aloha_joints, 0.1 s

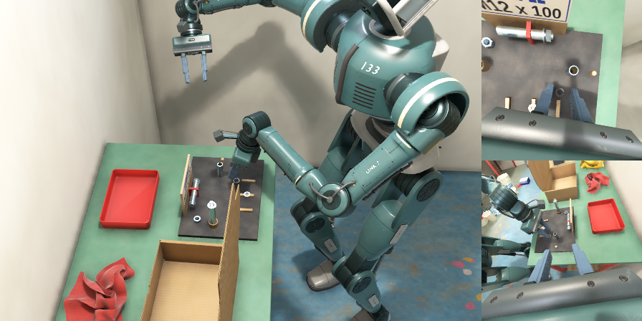R joints 3 75 6 103 -61 76 -57, 418 -342 251, 25 71 -66, 93 -36 -4, 40. L joints 48 -1 -73 89 -146 87 37, 408 -128 56, 25 -22 -94, -65 -76 0, 33. Torso joints 432. Base. Camera 919 1006 1413, -29 -62 -73, -89 45 -2
[0.831, -0.016, -1.278, 1.554, -2.542, 1.513, 0.652, 0.30, 0.053, 1.313, 0.100, 1.803, -1.066, 1.323, -0.995, 0.37, 0.432, 0.000, 0.000, 0.000]

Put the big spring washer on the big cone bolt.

[0.824, -0.013, -1.284, 1.550, -2.547, 1.502, 0.652, 0.30, 0.054, 1.313, 0.100, 1.803, -1.066, 1.323, -0.995, 0.37, 0.432, 0.000, 0.000, 0.000]
